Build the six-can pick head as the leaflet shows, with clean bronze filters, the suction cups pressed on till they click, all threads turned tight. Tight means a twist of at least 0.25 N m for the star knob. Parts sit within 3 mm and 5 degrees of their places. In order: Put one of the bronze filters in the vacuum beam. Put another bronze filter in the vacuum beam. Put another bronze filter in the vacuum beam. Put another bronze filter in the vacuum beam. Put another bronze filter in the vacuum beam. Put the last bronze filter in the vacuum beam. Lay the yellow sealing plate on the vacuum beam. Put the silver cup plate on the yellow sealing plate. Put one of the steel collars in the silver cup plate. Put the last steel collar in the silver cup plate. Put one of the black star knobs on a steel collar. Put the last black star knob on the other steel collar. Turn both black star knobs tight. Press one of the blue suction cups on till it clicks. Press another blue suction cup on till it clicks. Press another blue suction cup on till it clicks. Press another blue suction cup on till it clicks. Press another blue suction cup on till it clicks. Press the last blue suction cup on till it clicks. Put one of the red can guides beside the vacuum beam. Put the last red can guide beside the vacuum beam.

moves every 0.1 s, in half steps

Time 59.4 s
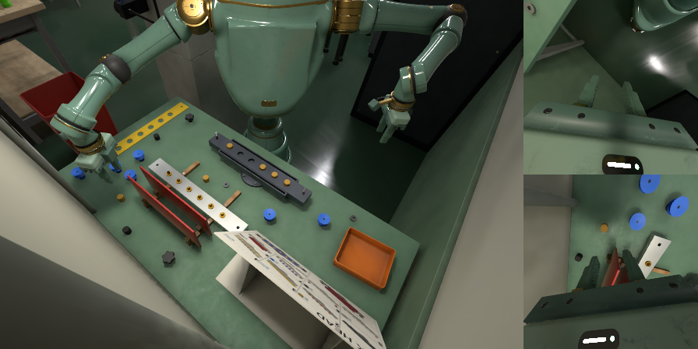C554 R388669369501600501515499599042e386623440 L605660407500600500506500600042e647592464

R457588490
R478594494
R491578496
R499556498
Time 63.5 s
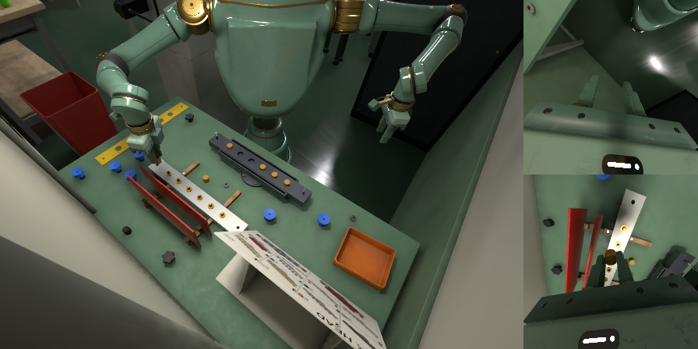C554 R425659381500600500515500599020e386620439 L605660407500600500506500600042e647592464

R610500533
R611500534
R610500533e541512452
R612500532e550512447
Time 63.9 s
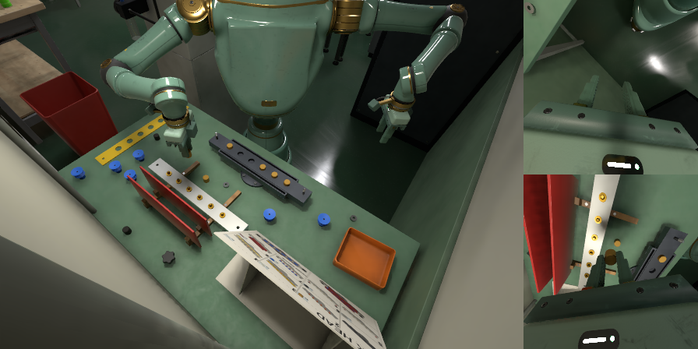C554 R448659387500600500515500599020e392621431 L605660407500600500506500600042e647592464

R610500533e555508444
R610500533e560504444
R607506532e566506447
R605512533e574512452
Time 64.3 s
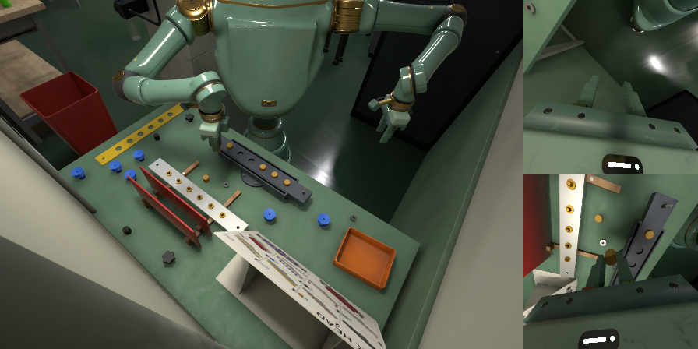C554 R468659393500600500515500599020e405622419 L605660407500600500506500600042e647592464

R603526532e579524460
R596542529e580536474
R581558524e569550491
R560572518e555564511
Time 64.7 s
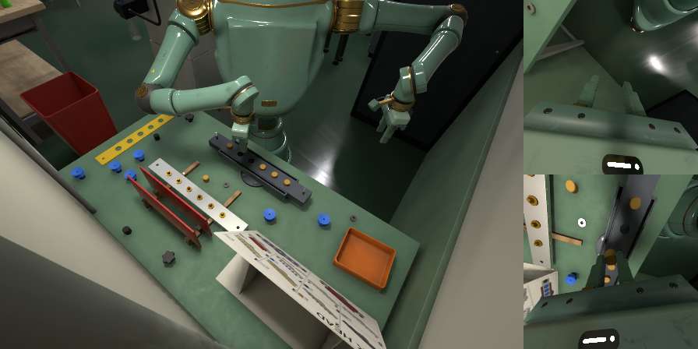C554 R490668400500600501515499599020e421629412 L605660407500600500506500600042e647592464

R535570512e533562525
R513556506497500499500e516550528
R501536502
R498516501
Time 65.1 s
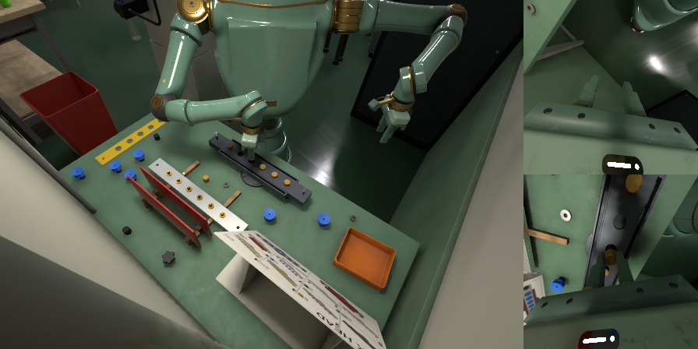C554 R495680401500600500515500599020e426639417 L605660407500600500506500600042e647592464

R500504500
hold
hold
R498502501
R498506501
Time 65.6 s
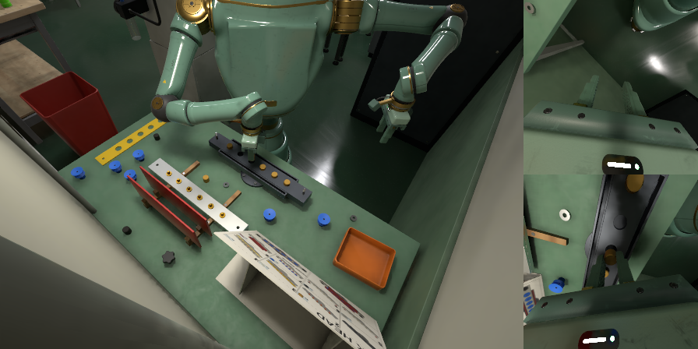C554 R495680401500600500515500599020e426640418 L605660407500600500506500600042e647592464

R498508501
R499508503
R499508503
R498510501
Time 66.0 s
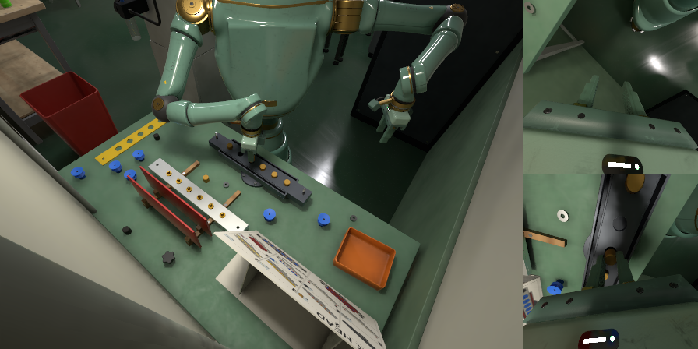C554 R495682402500600500515500599020e426641419 L605660407500600500506500600042e647592464

R498510501
R498510501
R498510501
R500508500
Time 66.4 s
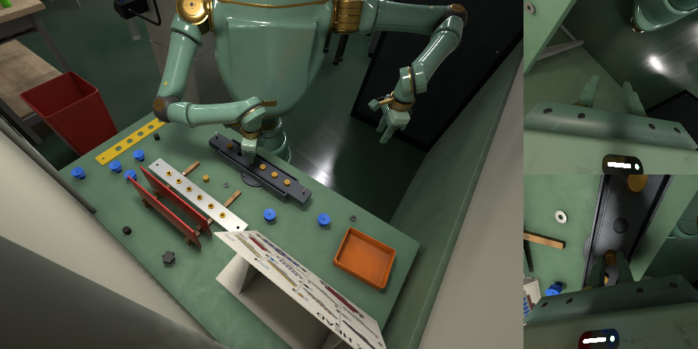C554 R495685402500600500515500599020e426643420 L605660407500600500506500600042e647592464

R500508500
R501510502
R501508502
hold
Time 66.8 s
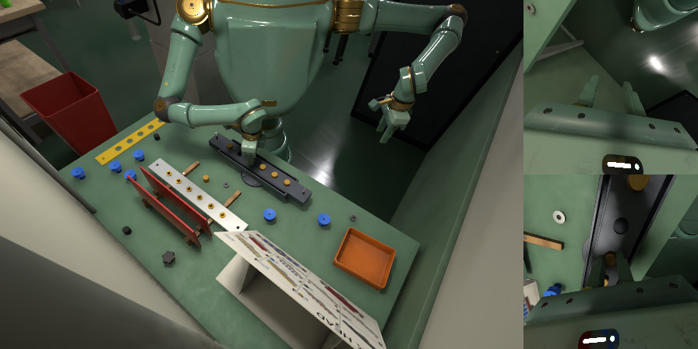C554 R495686402500600500515500599020e426644421 L605660407500600500506500600042e647592464

R500500500
hold
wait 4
R498500501500500500521
hold
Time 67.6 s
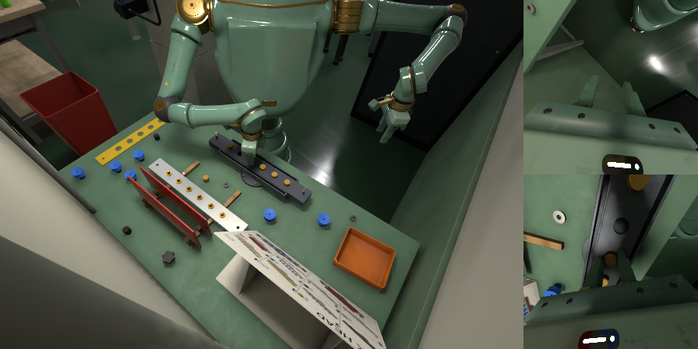C554 R495686402500600500515500599040e426644421 L605660407500600500506500600042e647592464

hold
hold
R501492502
R500478500
R486474496500496500500
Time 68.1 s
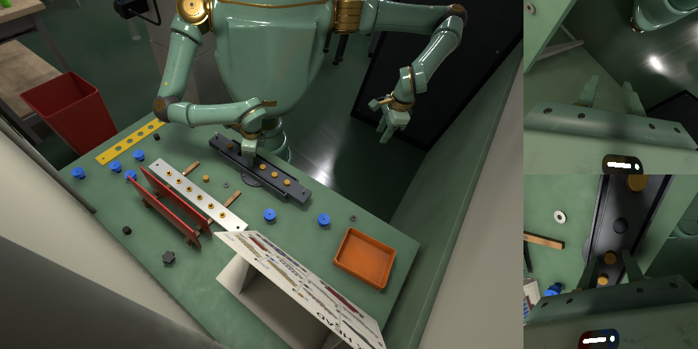C554 R495684402500600500515500599041e426642420 L605660407500600500506500600042e647592464

R467478492500488500500
R444486484502480499500
R424490478500472500500e443494525
R420494478501472502500e444496531
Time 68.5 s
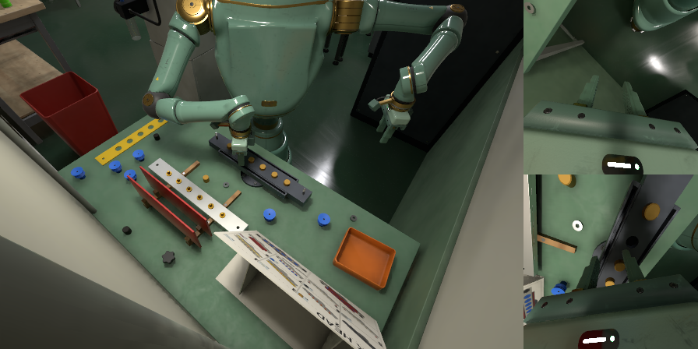C554 R484681398501600500502500600041e417640422 L605660407500600500506500600042e647592464

R430498481501476502500
R443498483500478500500
R446500483500480500500
R438504481501478502500
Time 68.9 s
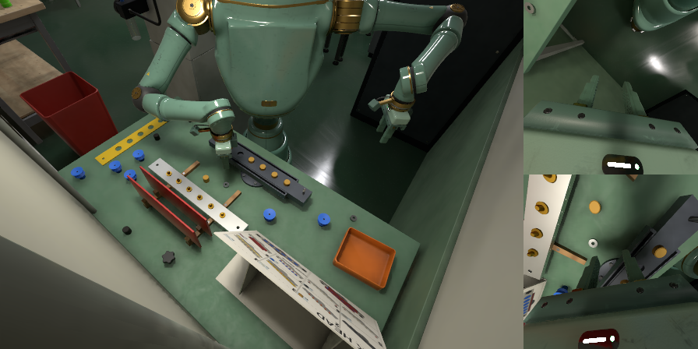C554 R473681395501600500487500599041e408639428 L605660407500600500506500600042e647592464

R421510477501472502500e461500537
R420518478500472500500e464506542
R433528481500476500500e475512540
R455534487498484501500
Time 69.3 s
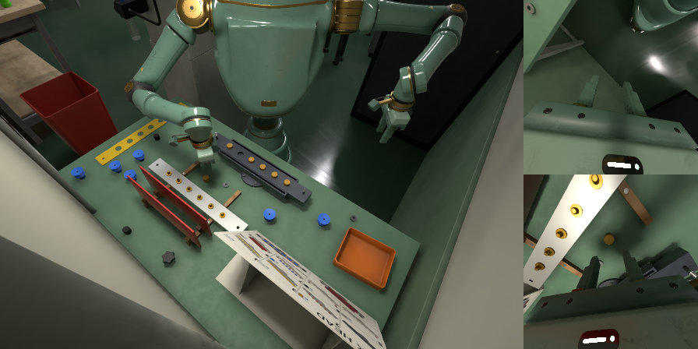C554 R456685390501600501467499594041e401640436 L605660407500600500506500600042e647592464

R480534493498492501500
R495528499
hold
hold
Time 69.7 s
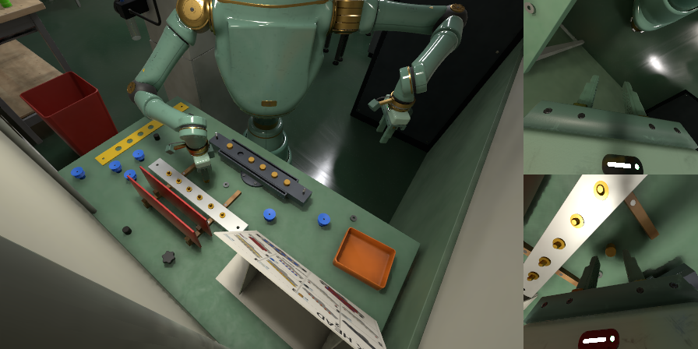C554 R453690389500600500464500593041e401642439 L605660407500600500505500600042e647592464

hold
hold
R500510500
R500520500
R501528502
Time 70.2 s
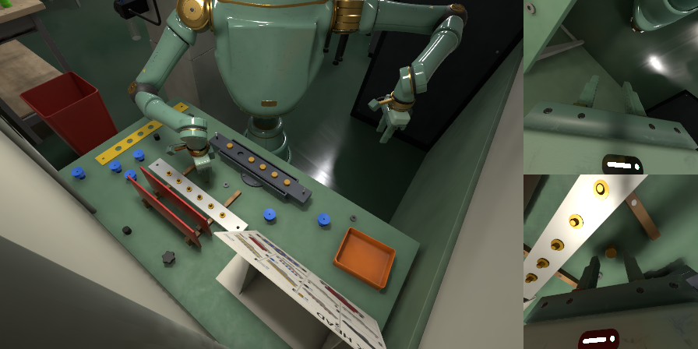C554 R453692389500600500464500593041e401643439 L605660407500600500506500600042e647592464

R501530502
R498526501499500503500
R498518501
R501508502500500500500
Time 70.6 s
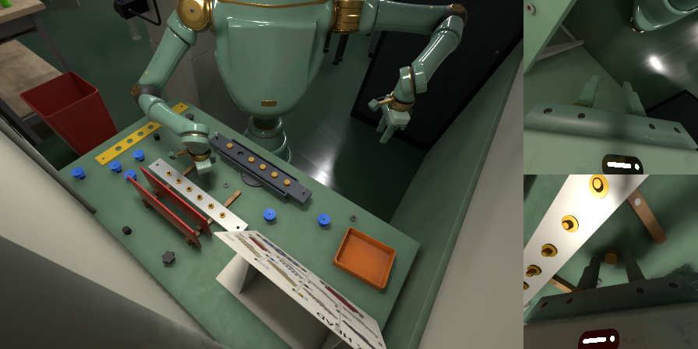C554 R453698389499600500464500593041e403645440 L605660407500600500506500600042e647592464

hold
hold
R500500500500500500460
R500500500500500500460
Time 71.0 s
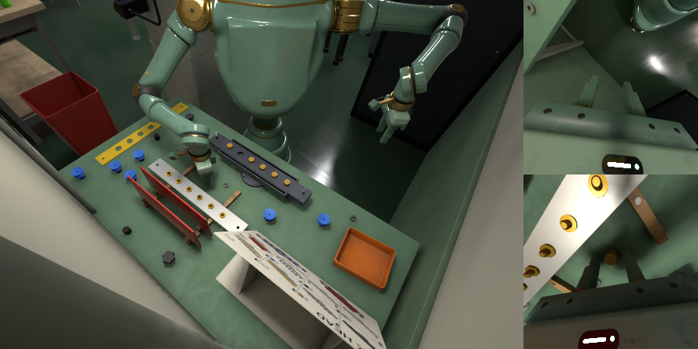C554 R453698389499600500464500593033e403646441 L605660407500600500506500600042e647592464

R500498500500500500467
hold
R500496500
R500480500
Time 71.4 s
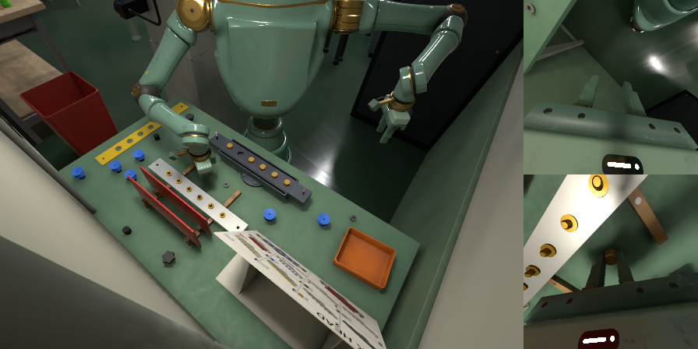C554 R453697389499600500464499593020e403646440 L605660407500600500506500600042e647592464

R502460503
R514444512500504500500
R531436521500508500500
R556444536500514500500
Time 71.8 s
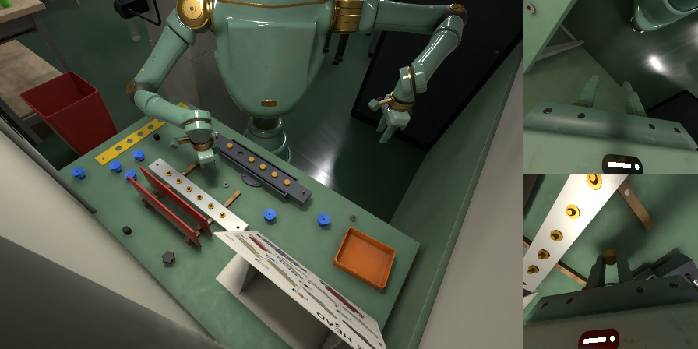C554 R458686392499600499467500595020e401641437 L605660407500600500506500600042e647592464

R577456552502518499500e524492462
R589466561502520499500e537496457
R592472562502522499500e546494452
R585480557500520500500
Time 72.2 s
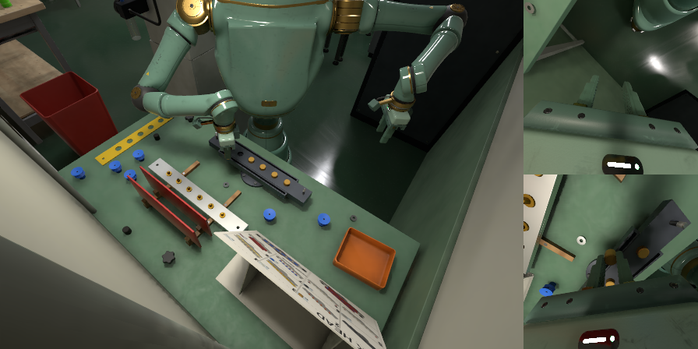C554 R474680402499600500480500598020e408639428 L605660407500600500506500600042e647592464

R570490547502516499500
R549500532502512499500
R527510519
hold
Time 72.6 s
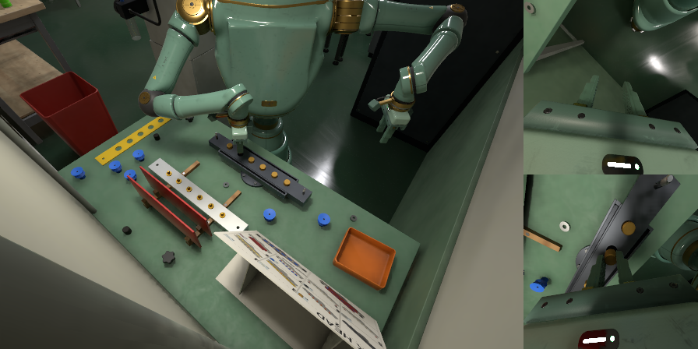C554 R485680410499600501489499599020e415639423 L605660407500600500506500600042e647592464

R502504503
hold
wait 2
R500502500
R500506500
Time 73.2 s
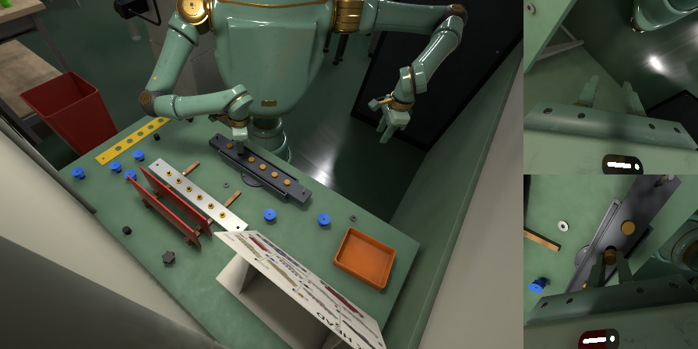C554 R485680410500600500488500599020e415640423 L605660407500600500506500600042e647592464

R500510500
R498510501
R499510503
R500510500
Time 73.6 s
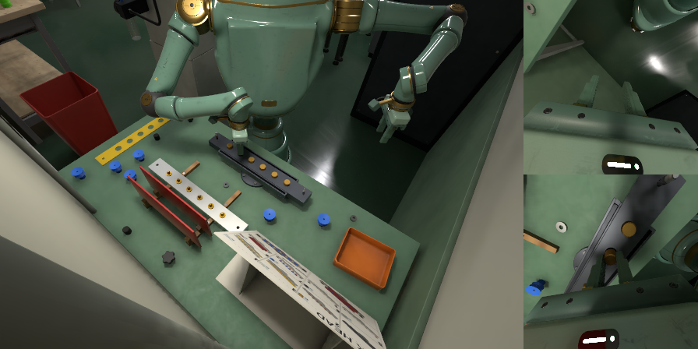C554 R485683410500600501488499599020e415642425 L605660407500600500506500600042e647592464

R500510500
R500510500
R499510503e503514510
R500496500e501498497
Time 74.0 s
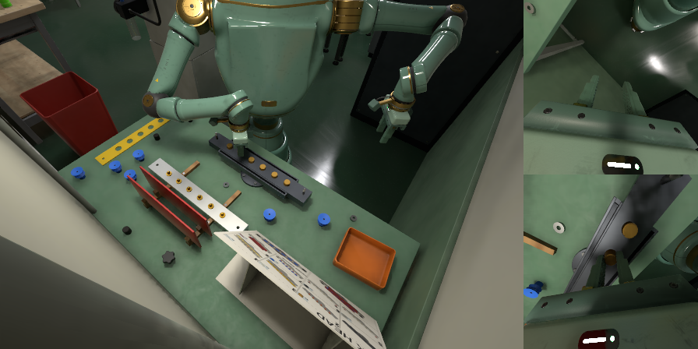C554 R485685410500600501488499599020e416644426 L605660407500600500505500600042e647592464

R500490500
hold
hold
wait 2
R500492500
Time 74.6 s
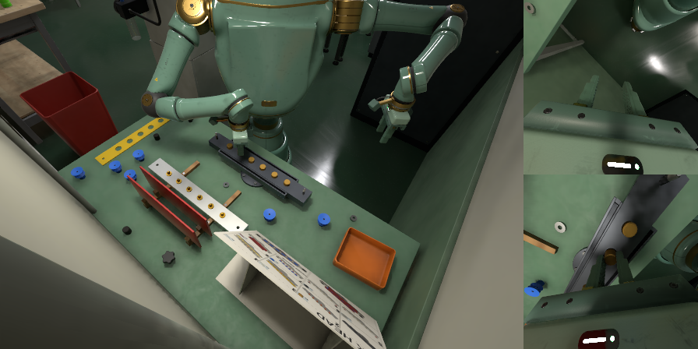C554 R485684410500600501489499599020e415642425 L605660407500600500506500600042e647592464

R500484500
R500482500
R499486503500502500500
R499492503
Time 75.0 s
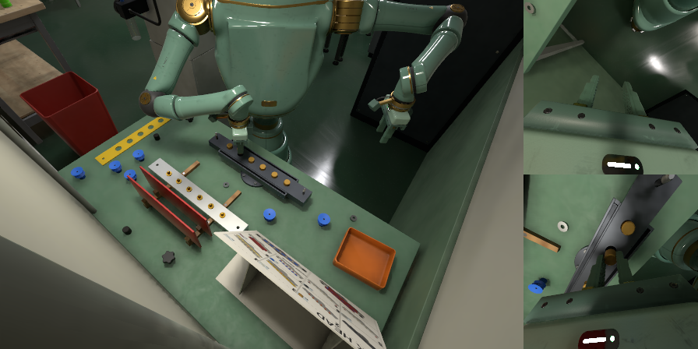C554 R485680410500600500489500599020e415640423 L605660407500600500506500600042e647592464

hold
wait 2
R500500500
R500504500
R501508502
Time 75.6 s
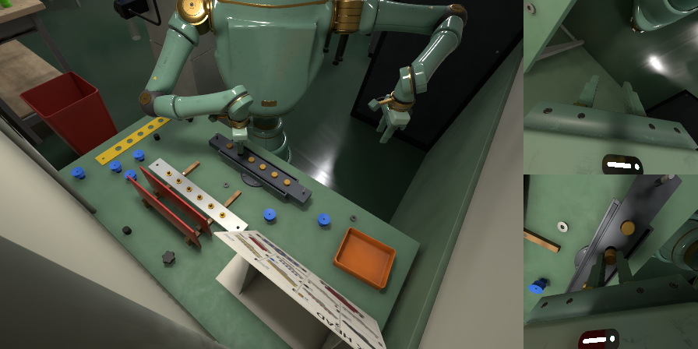C554 R485681410500600500489499599020e415640423 L605660407500600500506500600042e647592464

R501510502
R500510500
R500510500
R500510500
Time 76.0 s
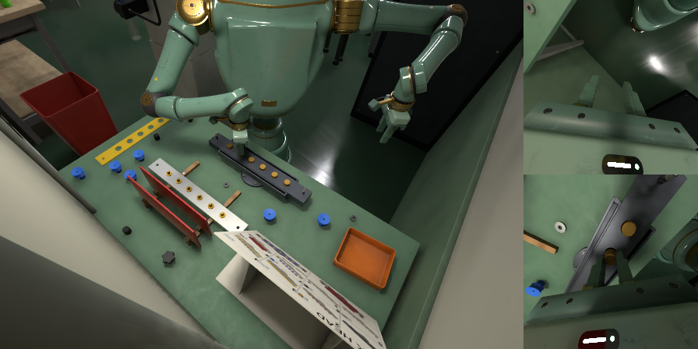C554 R485683410500600501489499599020e415642424 L605660407500600500506500600042e647592464

R500510500
R500500500
hold
hold
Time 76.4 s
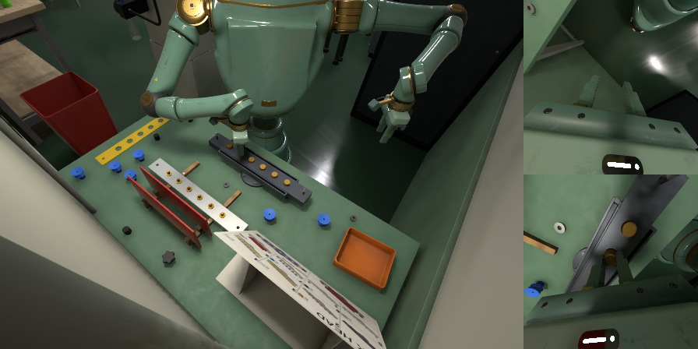C554 R485684410499600501489499599020e415642425 L605660407500600500506500600042e647592464

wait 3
R500496500
R500490500
R501484502
R501482502
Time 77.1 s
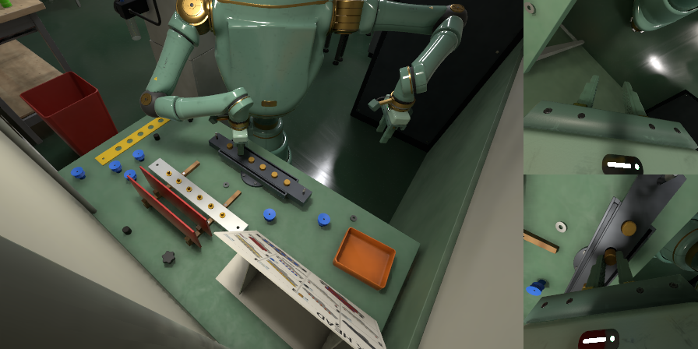C554 R485682410500600500489500599020e415641424 L605660407500600500505500600042e647592464

R501486502
R500492500
R500496500
hold
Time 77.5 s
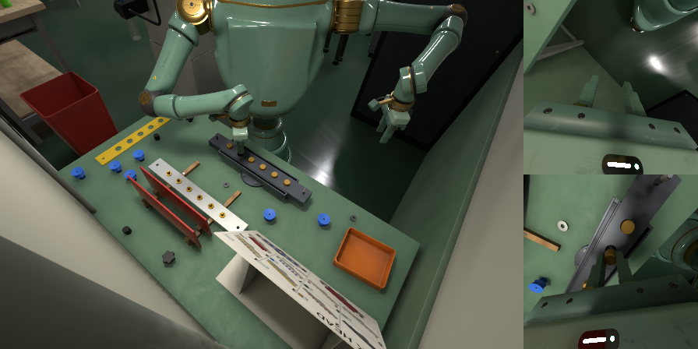C554 R485680410500600500489500599020e415639423 L605660407500600500506500600042e647592464

hold
R500502500499500503500
R500506500500500504500
R500508500499500505500
R498510501500500507500
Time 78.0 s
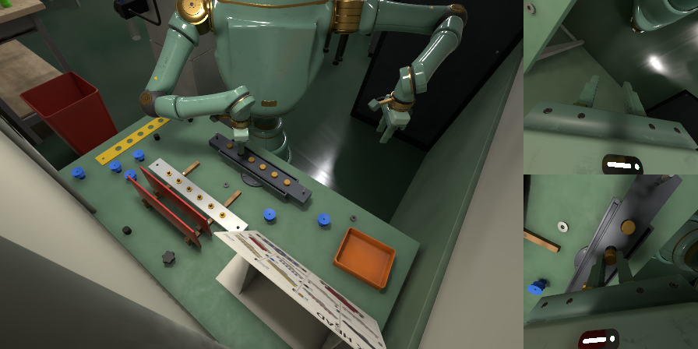C554 R485681410497600500489500599020e416639422 L605660407500600500506500600042e647592464

R499510503500500507500
R501510502
R500510500499500503500
R498510501
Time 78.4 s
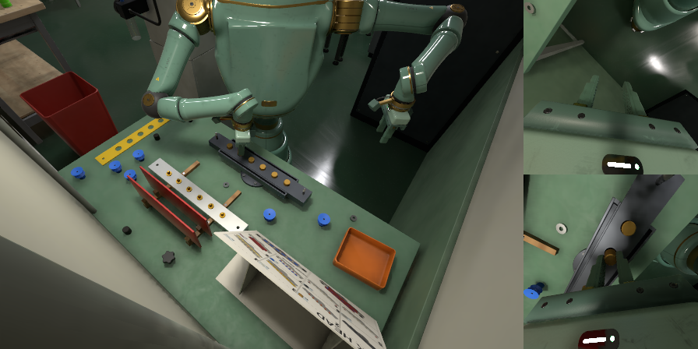C554 R485684410493600500489499599020e418640421 L605660407500600500506500600042e647592464

R498510501
R500510500
R500510500
R500510500
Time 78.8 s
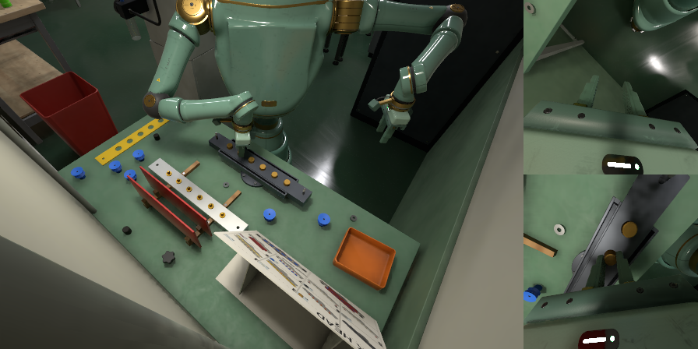C554 R485686410493600500489499599020e418641422 L605660407500600500506500600042e647592464

R500508500
R500500500
hold
hold
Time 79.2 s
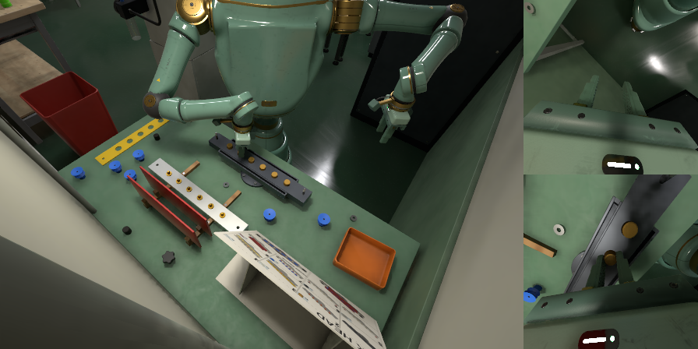C554 R485686410493600500489499599020e418641422 L605660407500600500506500600042e647592464

hold
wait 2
R500500500500500500522
hold
hold
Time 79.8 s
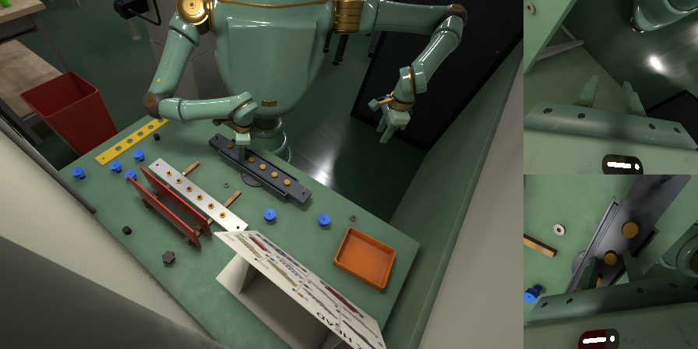C554 R485686410493600500489499599042e418641422 L605660407500600500506500600042e647592464

hold
R500494500
R498482501
R493472500
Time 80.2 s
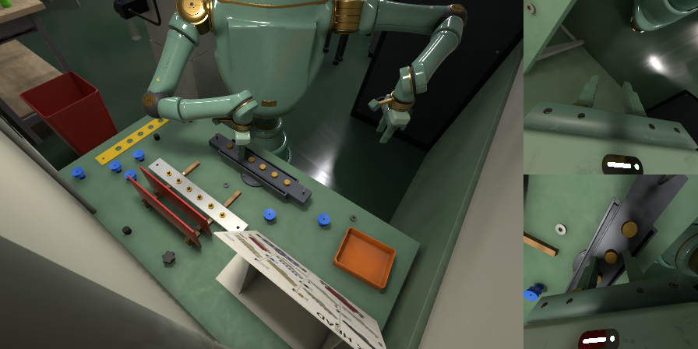C554 R485684410493600500489499599042e418640422 L605660407500600500506500600042e647592464

R476470498499500498500
R455476494
R428484492501500497500
R410492488502500496500e420490557
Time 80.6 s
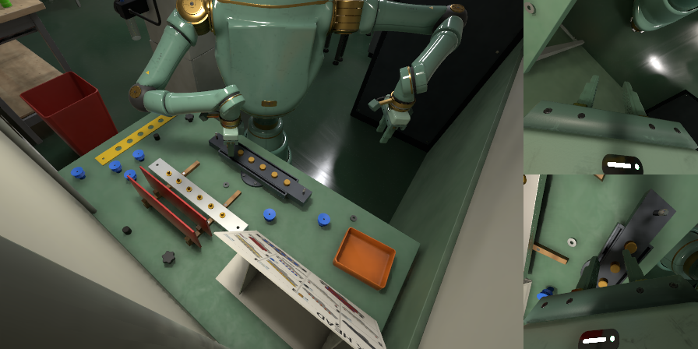C554 R473680408495600500489500599042e408635424 L605660407500600500506500600042e647592464

R400498487500500496500e417492572
R398500488500500496500e421482575
R395500488e425472574
R397500487501500497500
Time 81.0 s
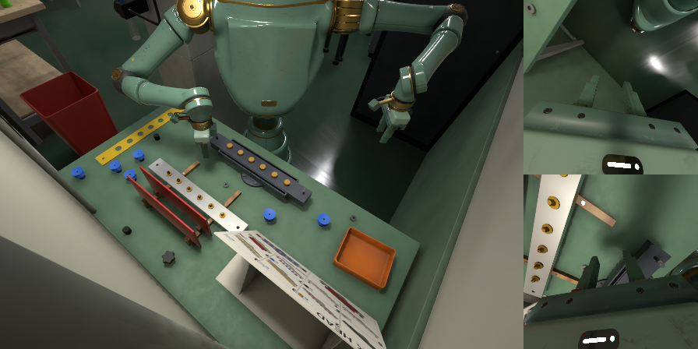C554 R452680406498600500489500599042e392632440 L605660407500600500506500600042e647592464

R403500485501500497500
R414500488501500497500
R435500492
R459500497499500498500
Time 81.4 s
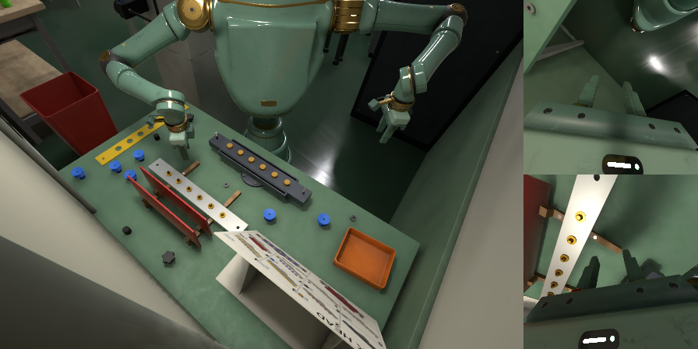C554 R436680403500600500489500599042e382624451 L605660407500600500506500600042e647592464

R482498497
R495498499
hold
hold
B500501498
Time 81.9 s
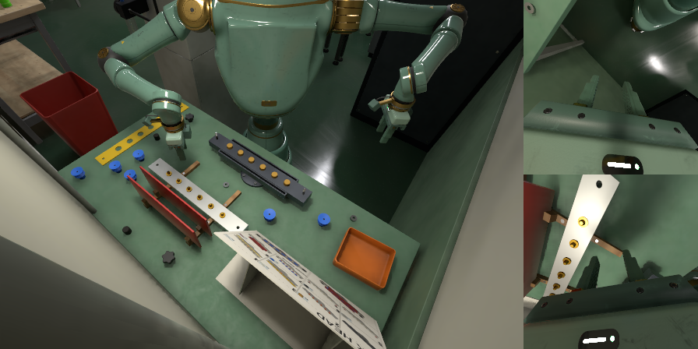C554 R434680403501600500489500599042e381622452 L605660407500600500506500600042e647592464

B499507490
B499518476
B499529462
B499537450
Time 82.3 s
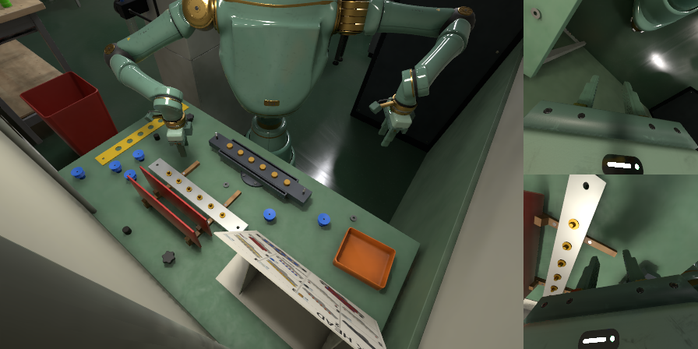C554 R435680408501600500496500600042e385622461 L606659401500600500512500599042e652592456

B499543441
B499546438
B498547437
B498542443
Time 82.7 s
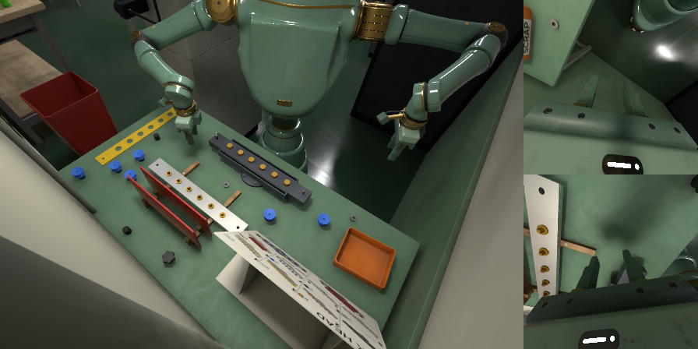C554 R441680423500600500513500599042e401622483 L608660386500600500529500596042e663592432

B499537451
B499527465
B499516479
hold
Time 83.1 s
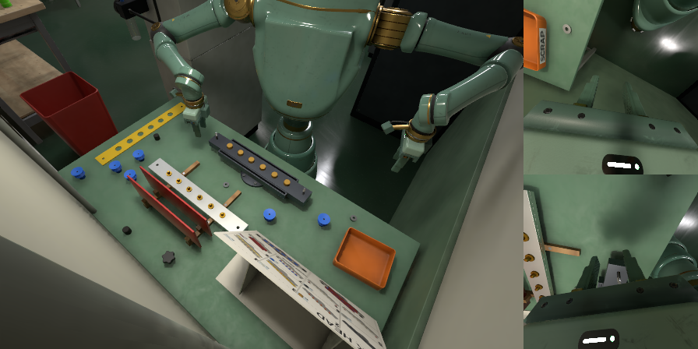C554 R447680431500600500524500597042e413622496 L609660376499600500539500592042e667592416

hold
hold
hold
hold
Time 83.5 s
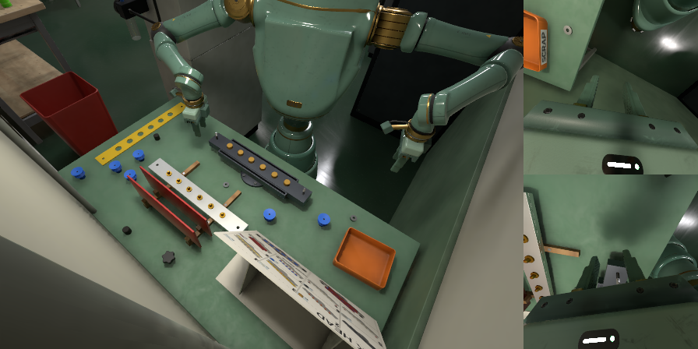C554 R446680431500600500524500597042e413622496 L608660376500600500539500592042e667592416

hold
hold
hold
hold
